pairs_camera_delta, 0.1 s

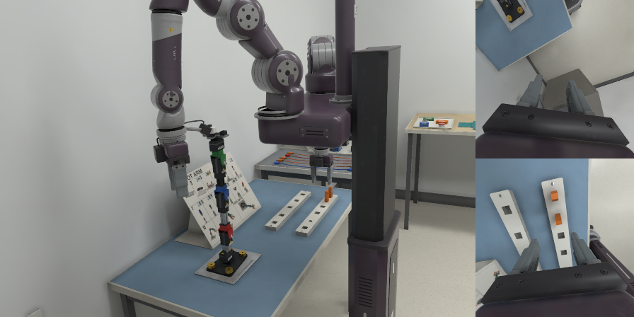R 379 100 1771, 8 96 27, 86 7 -50, 62. L -143 73 963, 8 95 29, 37 24 -90, 48. Base. Camera 762, -8 -95 -29

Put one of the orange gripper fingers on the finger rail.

R: position x=+24 y=+37 z=+22 rotation rx=+0.6 ry=+0.1 rz=-0.3 | L: position x=+0 y=+0 z=+0 | base forward=+0 left=+0 turn_left=+0.0
